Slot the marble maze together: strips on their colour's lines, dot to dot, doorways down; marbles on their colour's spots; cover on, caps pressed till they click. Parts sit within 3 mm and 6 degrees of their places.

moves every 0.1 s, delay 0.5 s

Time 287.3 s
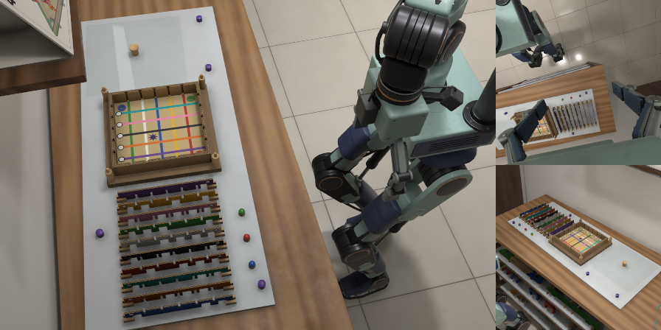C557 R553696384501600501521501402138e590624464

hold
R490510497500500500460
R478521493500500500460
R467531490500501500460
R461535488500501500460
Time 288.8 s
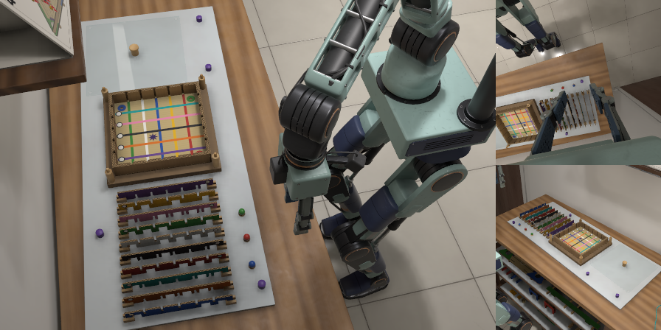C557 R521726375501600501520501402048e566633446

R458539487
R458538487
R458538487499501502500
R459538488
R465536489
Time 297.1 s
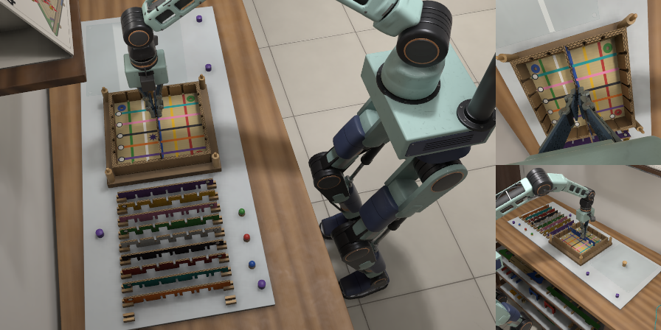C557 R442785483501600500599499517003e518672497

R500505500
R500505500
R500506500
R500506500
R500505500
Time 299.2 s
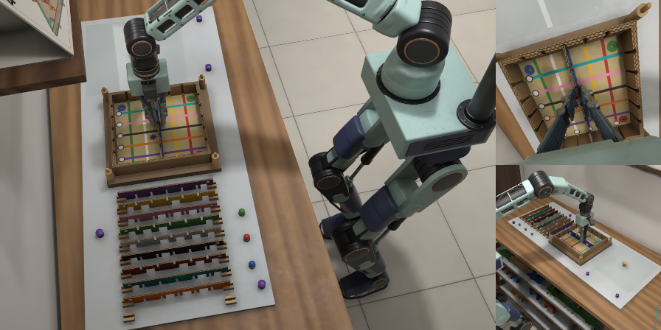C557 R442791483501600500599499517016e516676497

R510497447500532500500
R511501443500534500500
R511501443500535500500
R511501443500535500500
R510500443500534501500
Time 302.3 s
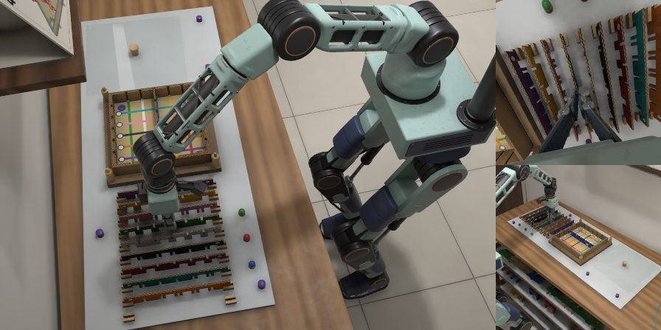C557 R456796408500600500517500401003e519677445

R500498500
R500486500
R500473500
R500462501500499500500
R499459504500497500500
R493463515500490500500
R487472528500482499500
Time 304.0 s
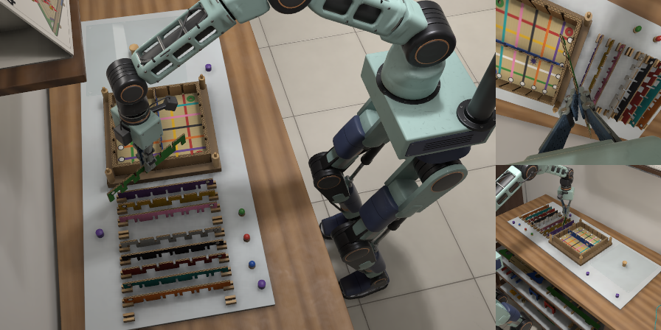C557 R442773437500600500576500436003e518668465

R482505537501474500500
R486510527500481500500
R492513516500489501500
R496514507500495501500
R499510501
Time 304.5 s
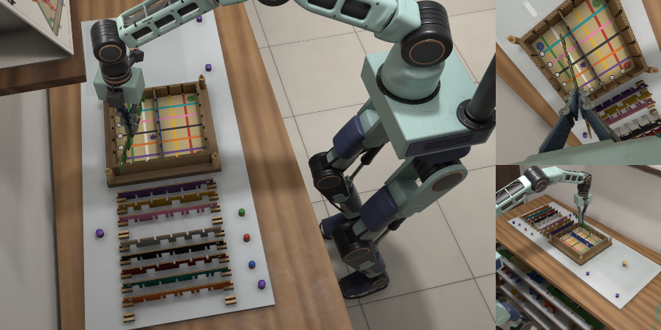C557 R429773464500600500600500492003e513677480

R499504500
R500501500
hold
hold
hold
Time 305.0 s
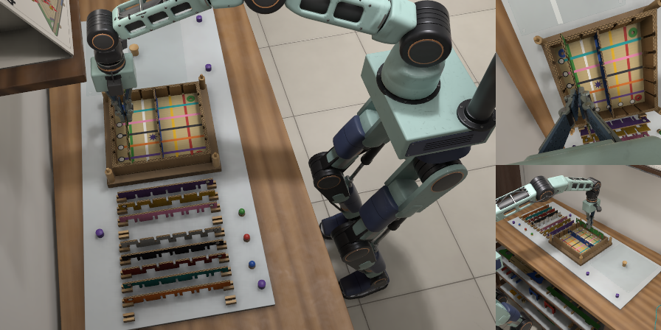C557 R424779475500600500599500517003e510687486

R500500500500499499500
R500501501499499498500
R500503501
R500504500499500499500
R500504500
R500505500
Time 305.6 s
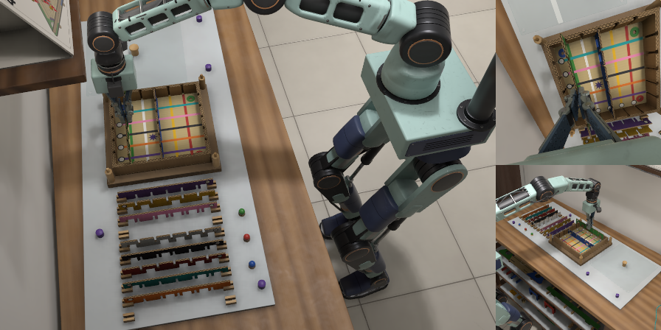C557 R424780475499600500599501517003e509688486

hold
R499501501
R499502501
R500504500
R500504500501500501500
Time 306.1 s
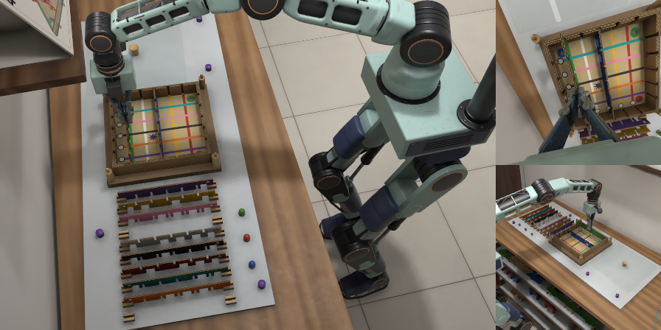C557 R424781475502600498598498518003e508691485

R500504500
R500504499501500500500
R500505499501500500500
R500506499501500500500
R500506500
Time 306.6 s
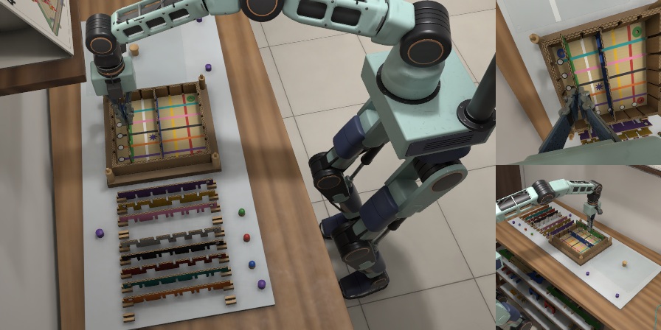C557 R424783475502600498598499518003e508693485

R500506501
R500506500
R500506500
R500505500
R500505500
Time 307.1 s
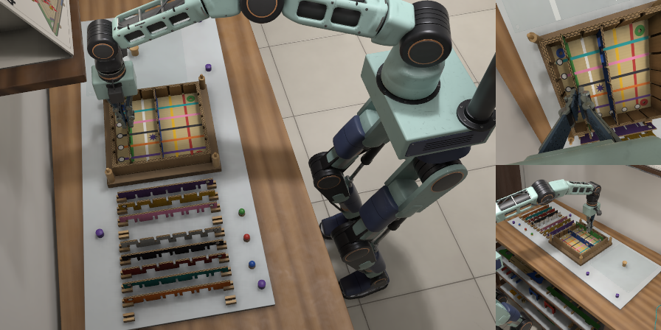C557 R424786475501600500598499518003e508693485

R500506501
R500506500
R500505500
R500504500
hold
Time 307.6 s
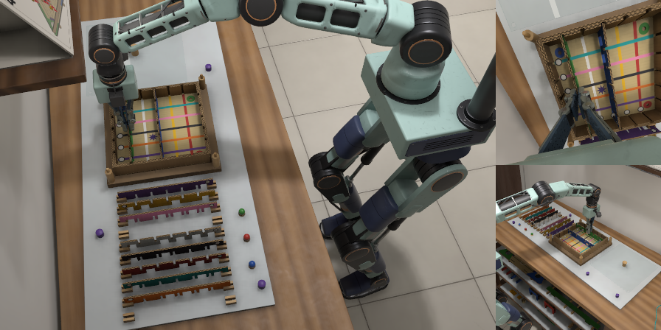C557 R424789475501600500598499517003e508695485

hold
hold
R501502500501500500510
hold
hold
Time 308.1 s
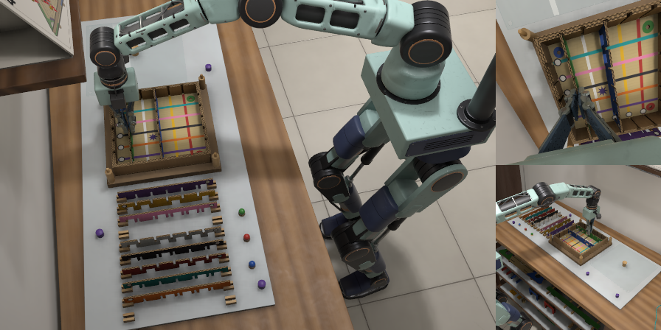C557 R424791475501600500598499518003e507696485

hold
hold
R499500500
R500493500
R500480500
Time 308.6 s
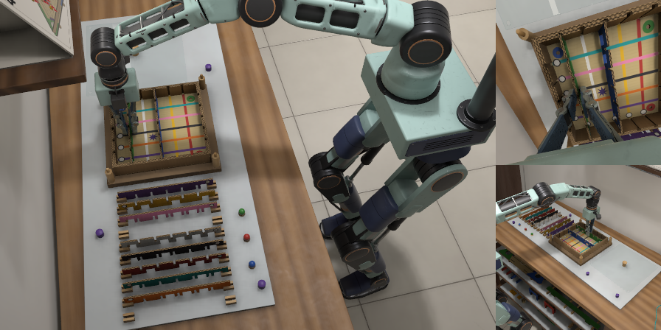C557 R424792475501600500598499517016e507696485

R503470494500503500504
R507469483500508500500
R513478468500515500500e507473491
R518490455500522500500e507475485
R521498447500526500500
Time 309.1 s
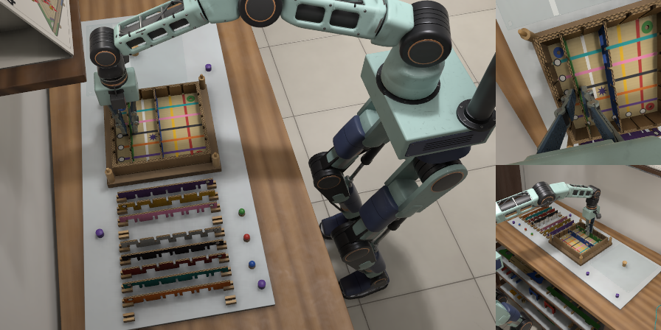C557 R424790475501600500598499517016e508695485

R522500445500526500500
R522501446500526500500
R521501446499527500500
R521501445499527500500
R522500446500527500500
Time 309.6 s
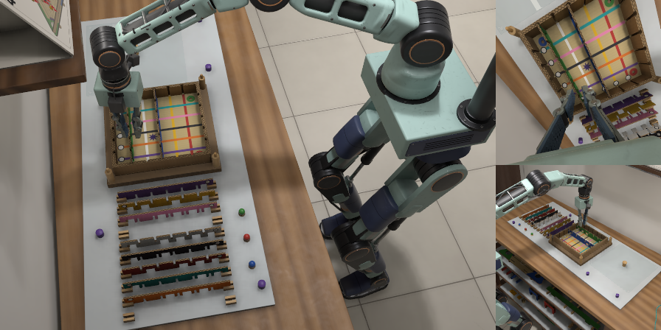C557 R431778459501600500600499491020e511682481

R522500446500527500500
R522500445499527500500
R522501446499526500500
R521501446500526500500
R522501446500526500500
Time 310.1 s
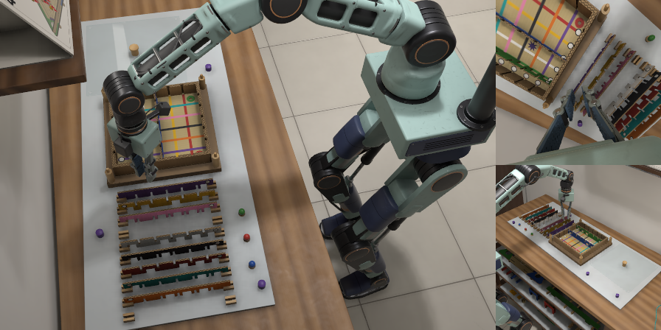C557 R442779429500600500583500444020e515674464

R521502449500525501500
R516508459500521501500
R511518472499514500500
R506523486499508500500
R502520495
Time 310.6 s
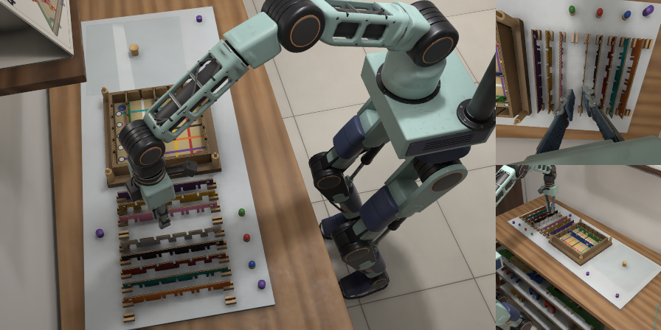C557 R454779399500600501545501411020e521674445

R500513498
R499507500
R499502500
hold
hold
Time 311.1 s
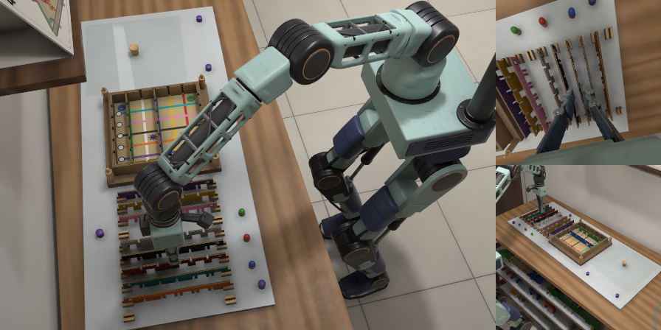C557 R461787383500600501517501402020e525680432

R499508500
R498515501499501499500
R498517501
R499513500500500500480
R500508499
R500503500
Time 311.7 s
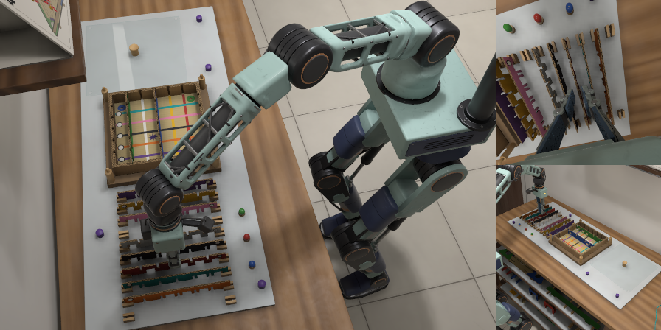C557 R461790383499600501518501402020e524682432

hold
hold
hold
hold
hold
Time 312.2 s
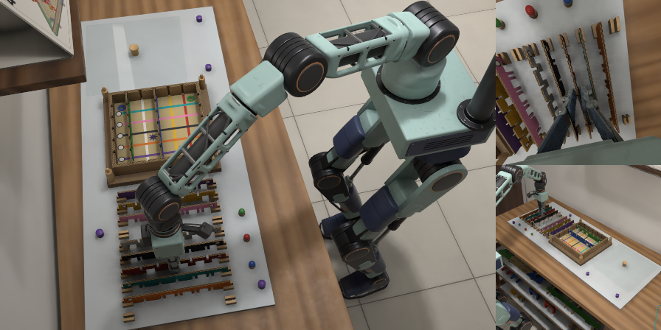C557 R460797383500600500517500401008e522687431

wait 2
R500497500
R500485500
R500471500
R500461502
R501459505500502499500
R501464519500509499500
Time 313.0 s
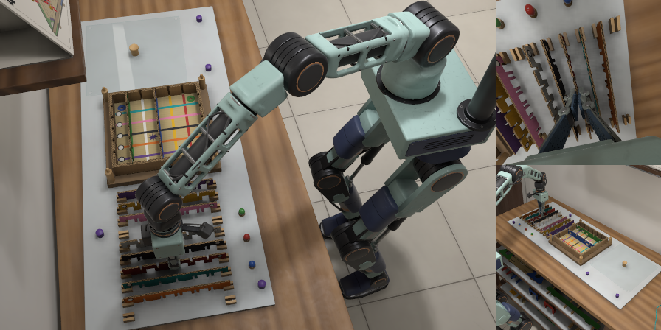C557 R460797383500600500517500401003e522687431

R501473536500517499500
R500485550500523499500
R500495558500526500500
R501500561500528500500e505474529
R501500561500528499500
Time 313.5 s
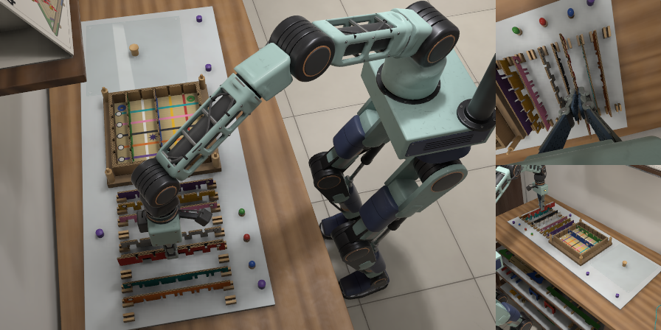C557 R460781384500600500516500401003e525678433

R501500561500527499500
R501500562501528499500
R501500562501528500500
R500500560500528500500
R500500560500528500500
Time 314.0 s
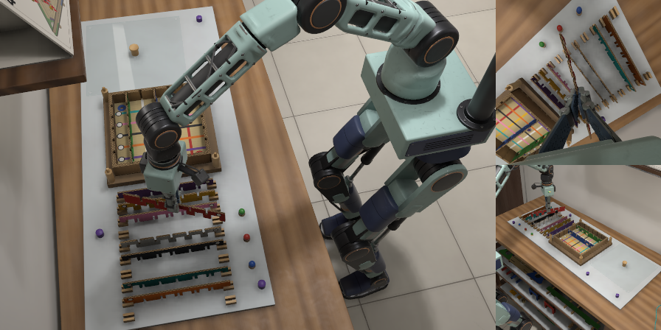C557 R460773411500600499473499404003e529660447

R501500561500527500500
R501500562501527499500
R500500557501526499500
R500505549501522500500
R501510537501517500500
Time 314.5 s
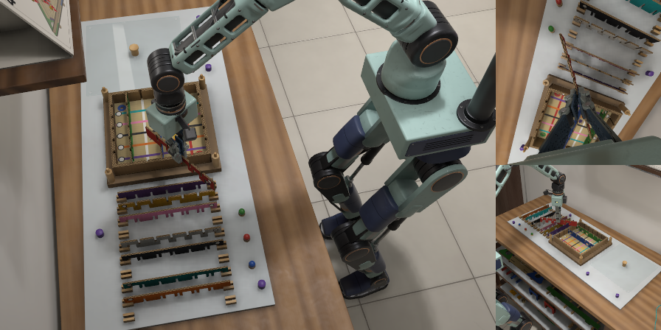C557 R461773444500600500428500431003e531652459

R501513521501510500500
R500514509500504500500
R500510502
R499505500
R500501500
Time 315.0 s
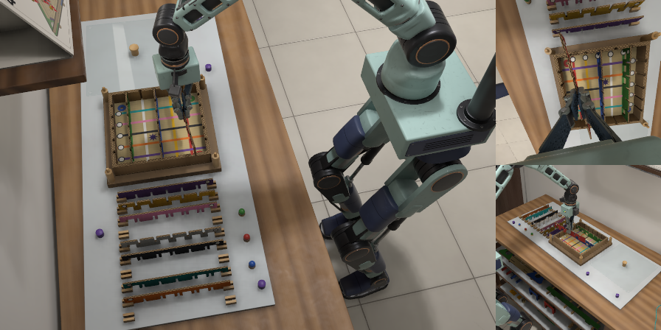C557 R462774476500600500404500473003e531650469

hold
R500500500
hold
hold
R500501499501501500500
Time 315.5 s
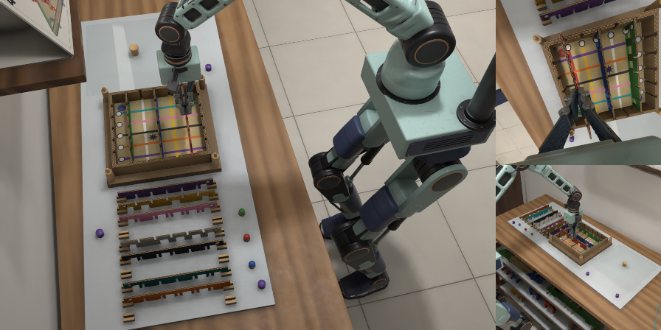C557 R462780482501600500402501483003e528653471

R500502499
R500503499502500500500
R500504500
R500504499
R500504500
hold
R501501499
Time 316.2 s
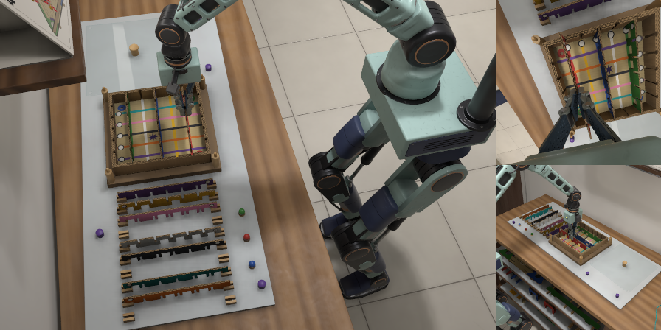C557 R462780481501600501401501483003e528653471

R500502499
R500504500499500500500
R500505500
R500505501499500500500
R500505500499500500500
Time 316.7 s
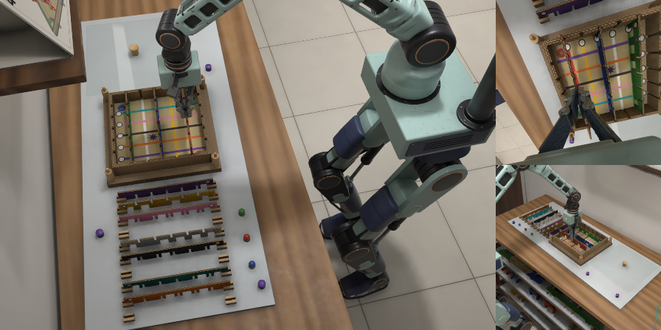C557 R462782481501600502401501483003e527654470

R500505500
R500505500499500500500
R500505500
R500506500
R500506500
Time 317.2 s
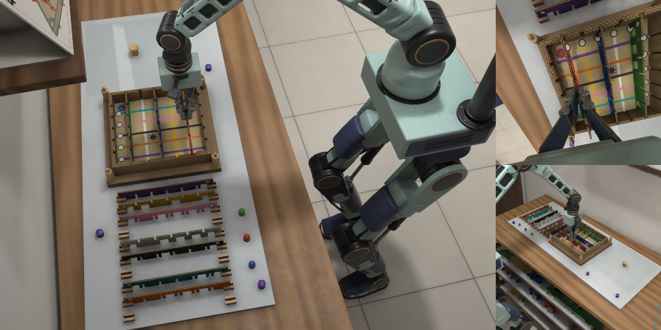C557 R462784481501600501401501483003e527655470

R500505500
R500505500
R500506500
R500506500
R500506500
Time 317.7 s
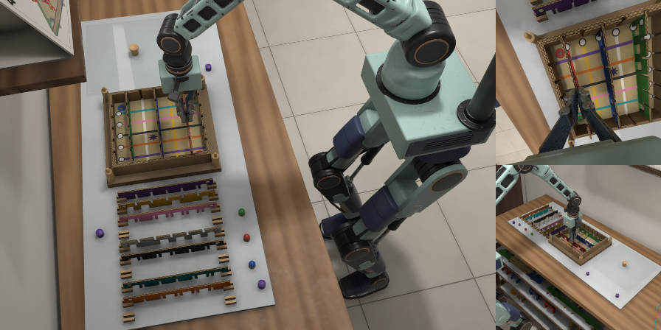C557 R462788481501600500401501483003e525657471

R500505500
R500503500
hold
hold
R500500500500500500500
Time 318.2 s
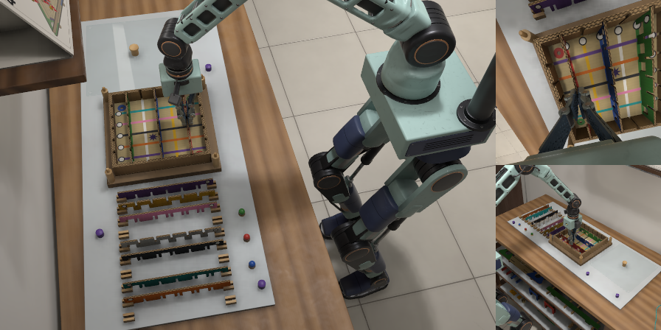C557 R462791481501600500401501483003e524659471

hold
hold
hold
R500500500500500500510
hold
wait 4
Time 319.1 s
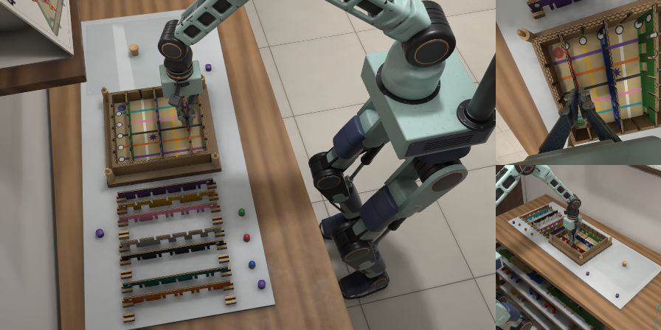C557 R462791481501600500401501483003e523659471

R500495500
R500482501
R500472495500497500504
R500470480500489500500
R499477463500480500500
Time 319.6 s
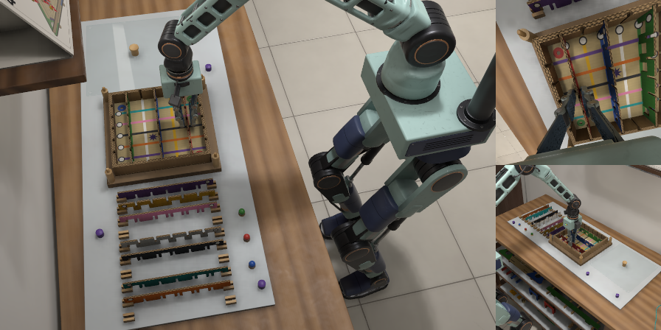C557 R462791481501600500401501483016e523659471

R497488449500472500500
R496497440500467500500
R496501438500466500500
R496500437500465500500
R497499438500465500500
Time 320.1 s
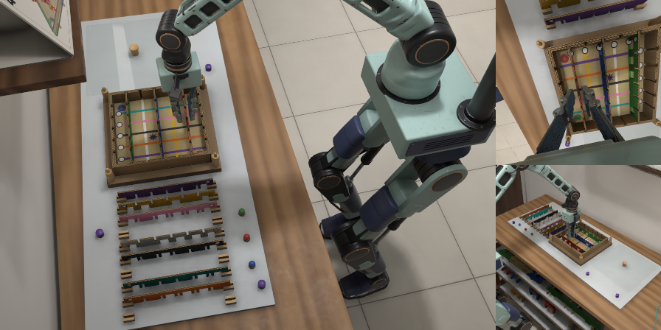C557 R462780475500600500404500472020e528653470

R497500437500466500500
R497500438499466500500
R496500438499466500500
R496500439499466501500
R497505446500470501500
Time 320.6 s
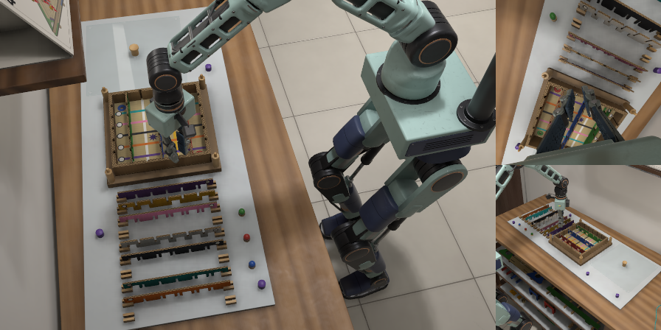C557 R459778443500600500439500420020e529655460

R498514461500478501500
R498521475499486500500
R499522489499494500500
R500517497
R500509500
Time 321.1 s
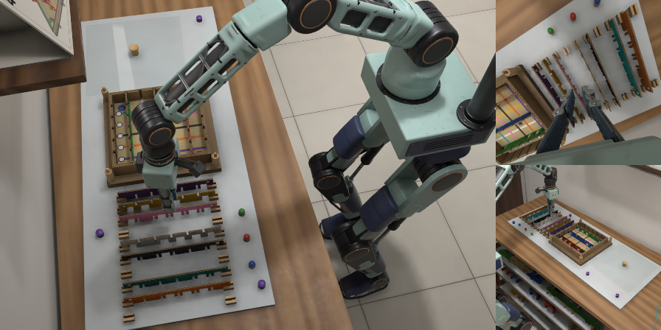C557 R457778409500600500500500400020e525664448

R500503500
hold
R500501500
hold
hold
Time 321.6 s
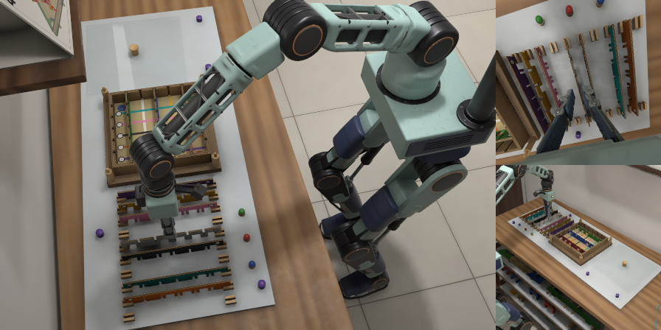C557 R457788400501600500517500401020e522675442

R500509500
R500517499501499500500
R500520499
R500516499500500501480
R500509500
R500503500
